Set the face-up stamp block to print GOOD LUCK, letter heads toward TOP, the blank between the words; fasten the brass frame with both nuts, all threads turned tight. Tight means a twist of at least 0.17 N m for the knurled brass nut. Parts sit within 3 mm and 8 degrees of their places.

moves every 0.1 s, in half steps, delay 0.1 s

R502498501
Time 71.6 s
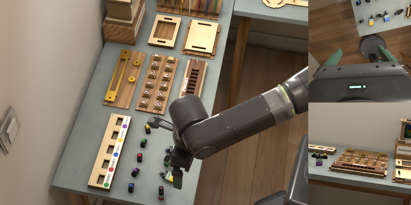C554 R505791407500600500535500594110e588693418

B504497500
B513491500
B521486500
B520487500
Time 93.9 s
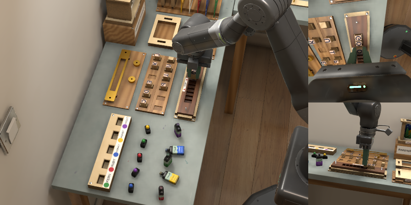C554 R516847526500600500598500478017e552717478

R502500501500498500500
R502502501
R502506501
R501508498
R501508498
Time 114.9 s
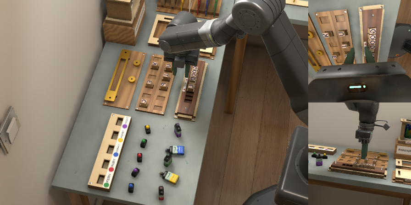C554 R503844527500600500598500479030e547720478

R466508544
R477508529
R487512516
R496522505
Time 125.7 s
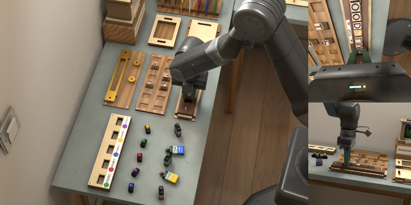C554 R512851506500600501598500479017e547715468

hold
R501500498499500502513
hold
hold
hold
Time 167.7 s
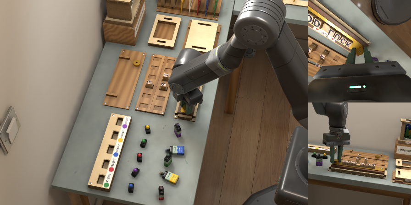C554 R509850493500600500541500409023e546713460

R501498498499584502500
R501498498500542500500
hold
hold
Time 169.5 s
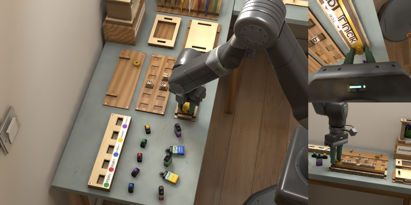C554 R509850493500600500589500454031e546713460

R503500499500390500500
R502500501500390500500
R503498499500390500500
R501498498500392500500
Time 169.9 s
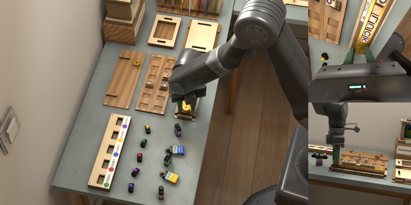C554 R509850493500600500594500534031e546713460

R501498498500392500500
R502500501500390500500
R502500501500390500500
R501498498500390500500
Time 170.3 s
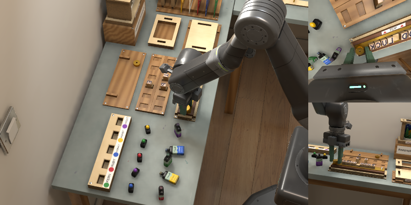C554 R509850493500600500539500592031e547713460

R501498498500392500500
R503498499500392500500
R502500501500390500500
R500498500502390501500
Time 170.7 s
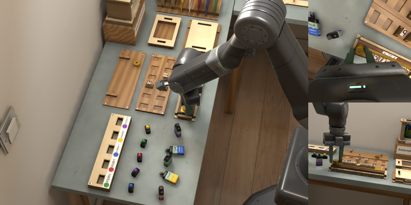C554 R509850493500600500460500592031e547713461

R501498498502390501500
R503498499500390500500
R503500499500392500500
R503500499500392500500
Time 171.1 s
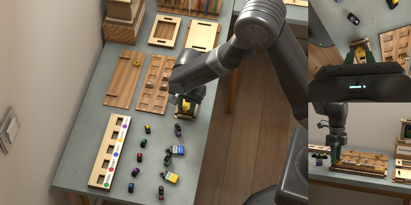C554 R509850493500600500405500532031e547713460

R501498498500390500500
R500498500500390500500
R502498501500392500500
R503500499500416500500
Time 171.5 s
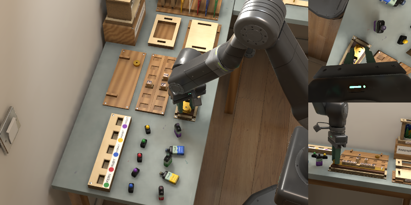C554 R509850493500600500412500453031e546713460

R503498499500458500500
R501498498
hold
hold
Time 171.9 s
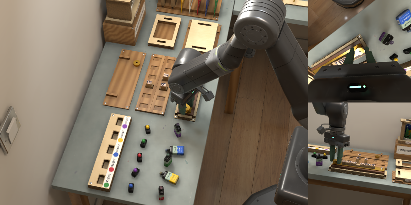C554 R509850493501600500437500423031e546713460

R502500501499502502469
hold
R503498499500500500500
R501498498
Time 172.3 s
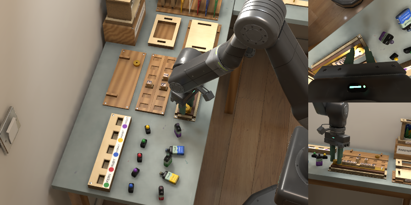C554 R509850493500600500436500423023e546713461

hold
hold
R501498498502524501500
R501498498500568500500
R503498499500598500500
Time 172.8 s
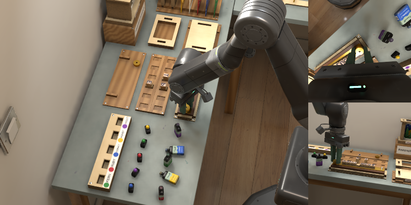C554 R509850493500600500426500433023e546713460

R503498499500608500500
R503498499500610500500
R501498498500610500500
R501498498500610500500
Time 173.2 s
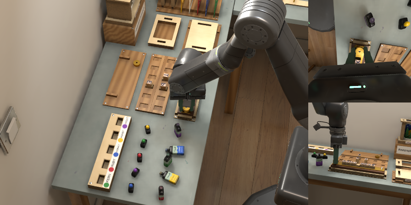C554 R509850493500600500400500507023e546713460

R501498498500610500500
R501498498500610500500
R501498498500608500500
R501498498500608500500
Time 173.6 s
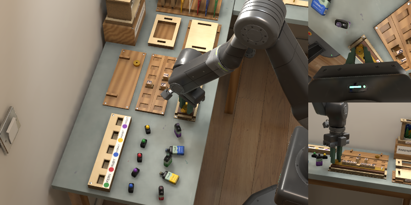C554 R509850493500600500438500578023e546713460

R501498498500610500500
R501498498500610500500
R501498498500610500500
R501498498500610500500
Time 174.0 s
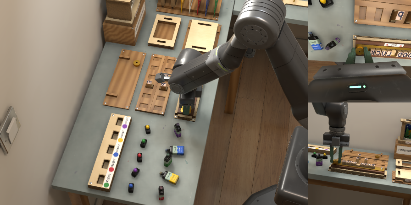C554 R509850493500600500515500599023e546713460

R500498500500610500500
R500498500500608500500
R503498499500608500500
R503498499500610500500
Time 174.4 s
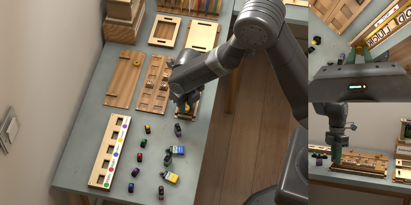C554 R509850493500600500582500557023e546713460

R503498499500610500500
R503498499500610500500
R503498499500610500500
R503498499500610500500
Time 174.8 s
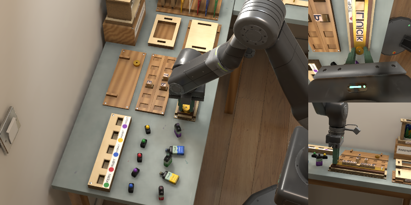C554 R509850493500600500597500478023e546713460

R501498498500610500500
R501498498500610500500
R501498498500608500500
R503498499500608500500
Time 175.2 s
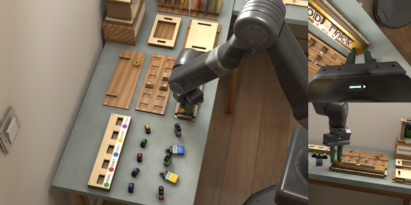C554 R509850493500600500550500413023e546713460

R503498499500610500500
R503498499500586500500
R503498499500542500500
hold
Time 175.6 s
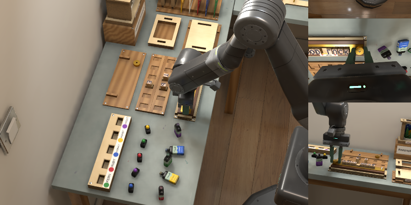C554 R509850493500600500484500401023e546713461

hold
R501498498500498500510
R501498498500498500508
hold
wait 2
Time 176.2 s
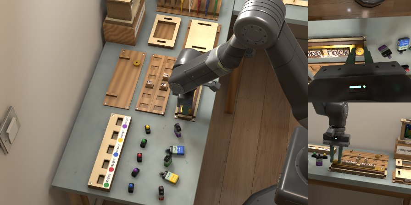C554 R509850493500600500483500401023e546713461

R502498501
R502498501500494500500
R502498501500458500500
R501500498500418500500
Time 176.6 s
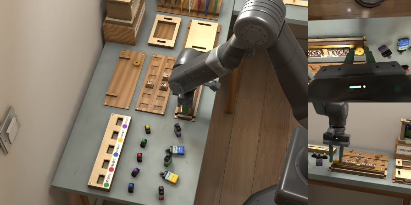C554 R509850493500600500485500401031e546713461

R501500498500398500500
R501498498500396500500
R503498499500396500500
R503498499500396500500
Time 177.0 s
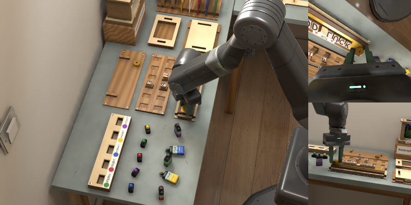C554 R509850493500600500551500414031e546713460

R502500501500396500500
R502500501500396500500
R503498499500396500500
R501498498500396500500
